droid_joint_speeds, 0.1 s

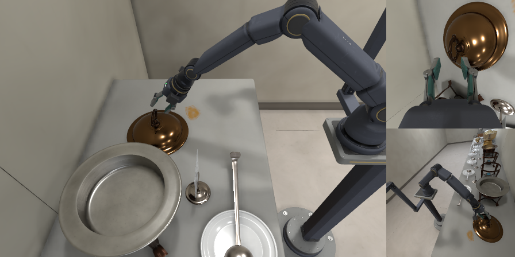R joints 13 48 -2 84 7 11 75, 727 -155 164, 58 -14 -80, -80 4 -59, 46. Camera 550 467 773, 7 -64 -76, -100 -5 -5

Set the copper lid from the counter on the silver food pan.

[0.01, 0.12, 0.00, -0.12, 0.00, 0.01, 0.00, 0.52]
